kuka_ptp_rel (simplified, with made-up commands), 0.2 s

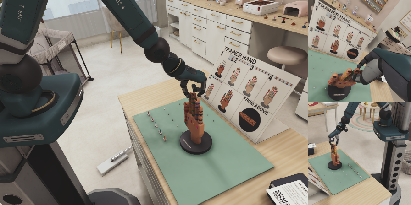R joints -11 27 124 -9 14, 559 116 252, 0 14 -99, 100 0 0, 13, tips 16 28 124, 15 67 125, 6 45 69. Torso joints 718. Base. Camera 465 -512 685, -7 81 -58, 99 0 -12

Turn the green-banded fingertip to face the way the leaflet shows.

GRIP(13.7)
SET_middle({middle_x 0.0, middle_y -1.2, middle_z 1.8})
